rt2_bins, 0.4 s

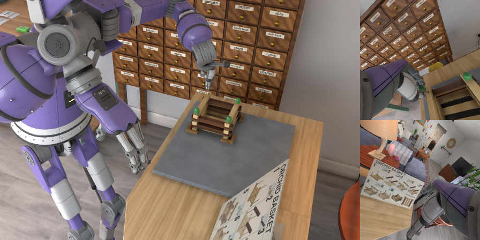R 491 -219 434, 0 0 -100, 100 0 0, 96, tips 15 -12 123, 21 106 124, 4 106 125, -13 107 122. L 282 461 145, 0 0 -100, 42 -91 0, 10, tips 15 -33 124, 24 -56 125, 7 -59 125, -10 -43 56. Base. Camera 882 -581 927, -45 64 -63, 81 59 3

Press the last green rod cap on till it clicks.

0 128 128 128 128 128 128 0 128 128 128 128 128 128 128 128 128 128 128 128 128 129 114 130 131 128 255 128 128 128 128 128 128 128 128 128 128 128 128 128 128 128
